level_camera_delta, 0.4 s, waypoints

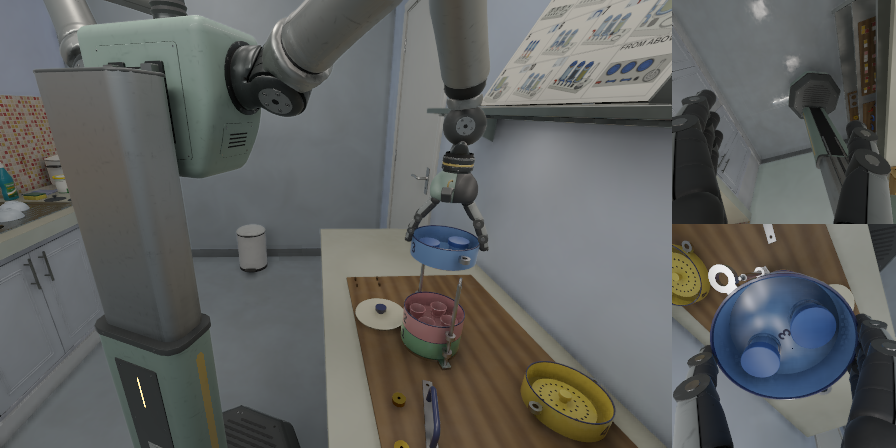R 244 255 613, -1 100 1, -91 -1 42, 126, tips 0 -77 144, 23 74 146, 0 77 145, -23 73 146. L -543 -4 1180, 0 100 0, 94 0 -34, 126, tips 0 76 145, 23 -74 147, 0 -74 147, -23 -74 147. Base. Camera 1367, 1 35 94, 100 -2 0

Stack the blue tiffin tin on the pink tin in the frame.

R500574503499500499495t500536508i500485505m500479507r500482505 L499500500500500500500 B500500500
